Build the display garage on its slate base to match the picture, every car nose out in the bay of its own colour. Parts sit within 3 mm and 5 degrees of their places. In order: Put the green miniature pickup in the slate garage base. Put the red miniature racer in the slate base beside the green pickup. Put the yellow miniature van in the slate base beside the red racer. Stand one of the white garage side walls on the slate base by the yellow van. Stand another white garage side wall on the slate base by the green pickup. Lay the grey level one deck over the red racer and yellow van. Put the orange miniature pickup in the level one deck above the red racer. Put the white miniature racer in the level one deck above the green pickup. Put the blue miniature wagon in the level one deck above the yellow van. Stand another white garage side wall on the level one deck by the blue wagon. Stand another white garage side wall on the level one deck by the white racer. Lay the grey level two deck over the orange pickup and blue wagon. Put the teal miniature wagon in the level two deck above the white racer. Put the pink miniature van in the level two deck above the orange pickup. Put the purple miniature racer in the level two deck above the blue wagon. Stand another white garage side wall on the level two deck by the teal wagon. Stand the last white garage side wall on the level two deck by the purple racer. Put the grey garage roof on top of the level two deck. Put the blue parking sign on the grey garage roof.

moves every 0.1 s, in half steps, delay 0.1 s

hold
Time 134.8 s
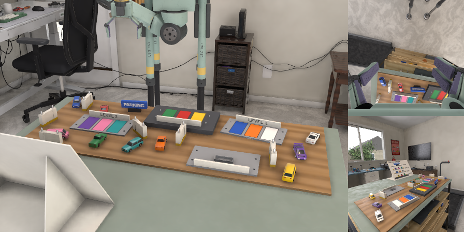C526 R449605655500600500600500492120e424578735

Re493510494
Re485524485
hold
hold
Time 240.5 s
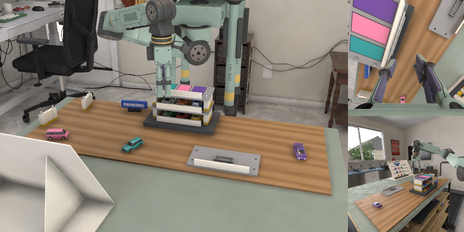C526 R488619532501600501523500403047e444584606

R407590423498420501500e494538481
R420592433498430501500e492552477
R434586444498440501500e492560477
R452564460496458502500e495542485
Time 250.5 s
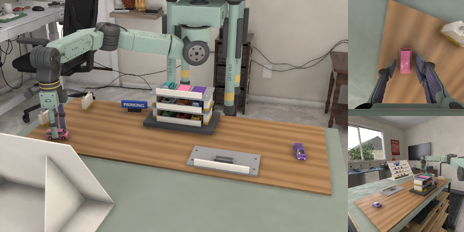C526 R403651533500600500499500600048e437594616

R502510499
R500502500
hold
R500500500
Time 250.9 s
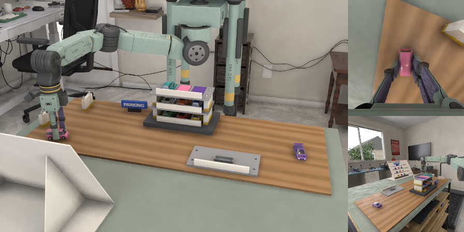C526 R403653533500600500499500600029e437596617

hold
hold
R502482499500500500490
R507464501500498500500
R522450506500492500500
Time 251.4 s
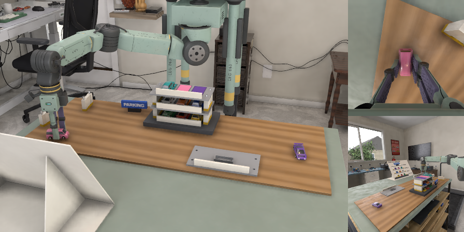C526 R404651532500600500499500600029e438594617

R542448512500484500500
R570444519502476499500
R594442524502468499500
R613440529502462499500
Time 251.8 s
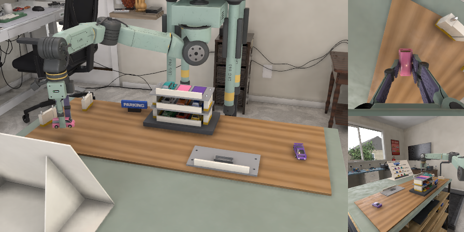C526 R414640535500600500486500599029e438587624

R621442532501458497500
R628442533501456497500
R627444531501456497500
R627446531501456497500
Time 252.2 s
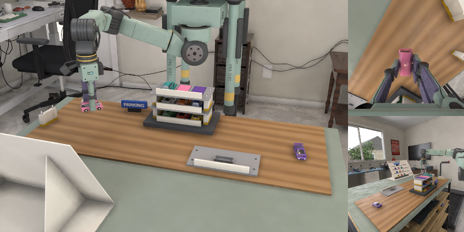C526 R436629541499600500461500592029e440581631

R628448533501456497500
R626452534501456497500
R627456531501456497500
R626464532502458499500
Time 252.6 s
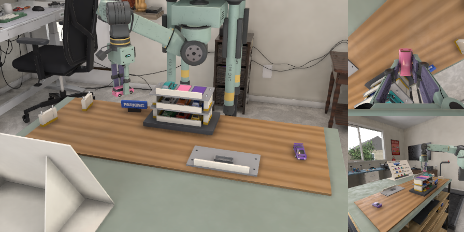C526 R465617549499600499432500573029e443574634

R627470531502456499500
R627480531501456497500
R625490530503458497500
R611502528501462497500e497514444
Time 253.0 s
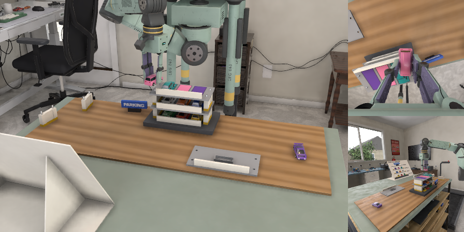C526 R488612554499600499415499552029e444571631

R593510522501468497500e492528438
R566520515501478497500e494524452
R542524510501486497500
R521518504
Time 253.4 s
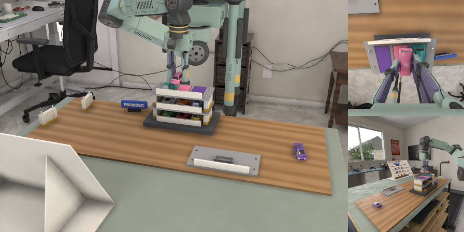C526 R508615560499600500405499531029e444574620

hold
R500500500
hold
hold
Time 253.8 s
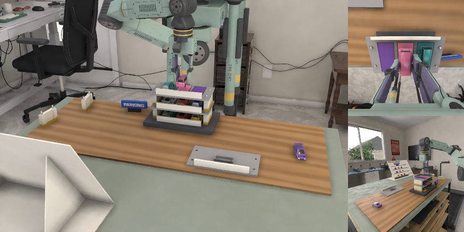C526 R509616560500600500404500529029e444574620

hold
hold
R500508500
R500518500500498500500
R500524500
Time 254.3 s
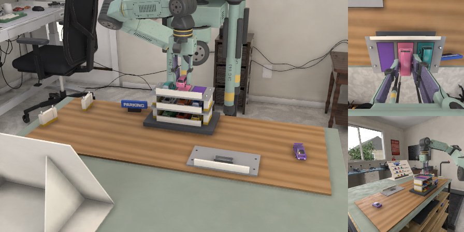C526 R509618560500600500404500529029e444575620

R500524500
R500516500
R500510500
hold
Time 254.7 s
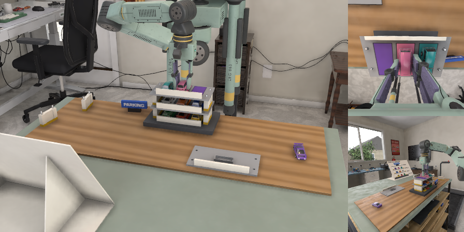C526 R509622560500600500404500529029e443576620

R500502500500500500510
hold
hold
hold
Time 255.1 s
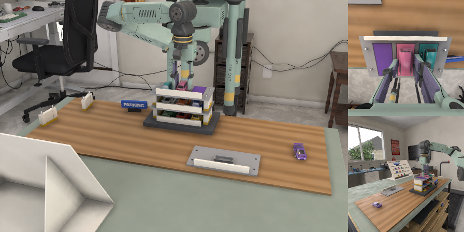C526 R509622560500600500404500529039e443576620

hold
hold
R500484500
R500470500
R500460500
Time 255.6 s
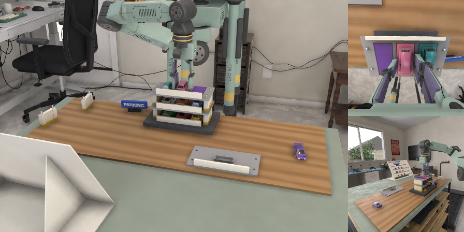C526 R509619560500600500404500529039e444575620

R504460498500500500509
R515466489
R531478480500498500500
R553492466500496500500e523492429
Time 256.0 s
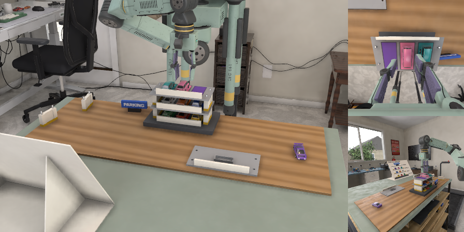C526 R512612558500600500404500528048e446571617

R571502453500496500500e530504399
R590510441500496500500e542518372
R602518433500496500500e559512371
R611526429500496500500e572504381
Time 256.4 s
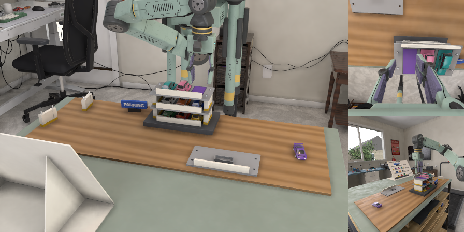C526 R527613548500600500403500526048e452572600

R608532428498496501500e577520383
R609538430497494499500e580530390
R608546428e587526405
R608550428497496499500
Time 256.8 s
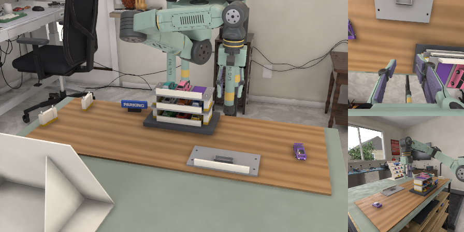C526 R552621532499600501402499522048e472576570

R610552427497494499500
R608550428
R606550429497496499500
R610548427497494499500
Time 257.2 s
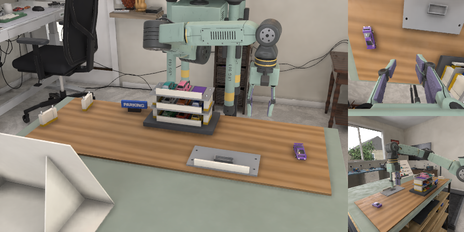C526 R572630519499600501402499519048e489579559

R606546429
R595540438497496497500
R578534448497496497500
R554522463
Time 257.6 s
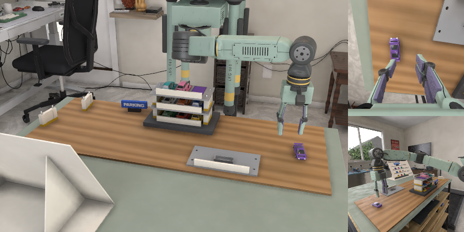C526 R595640505499600501401499515048e516587549

R532512477
R512504488
hold
R499500498
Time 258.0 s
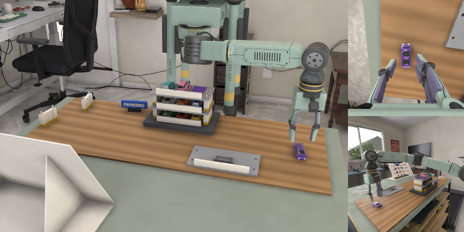C526 R599641502500600500401500515048e521588548

hold
hold
R500512500
R499524498500498500500
R497538499
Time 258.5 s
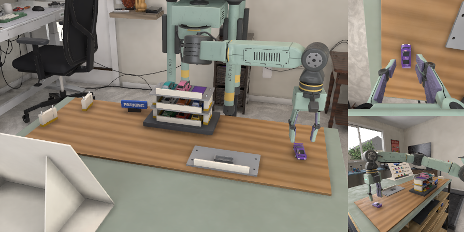C526 R599643502500600500401500515048e521589548

R500542500
R500540500
R500532500500500500475
R500520500
